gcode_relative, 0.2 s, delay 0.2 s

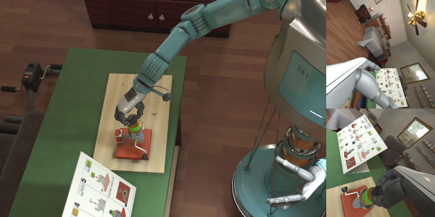R 537 -361 1006, 1 0 -100, 97 -24 1, 26, tips 15 26 124, 24 67 125, 6 67 125. L 379 114 1091, 63 -76 17, -76 -54 37, 96, tips 15 12 123, 21 -106 124, 4 -106 125. Camera 854 301 2159, -31 -45 -84, -78 63 -6

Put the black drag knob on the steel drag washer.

T1 G91 G1 X0.0 Y0.0 Z0.0 A-0.5 B-0.2 C-1.1 S10.9
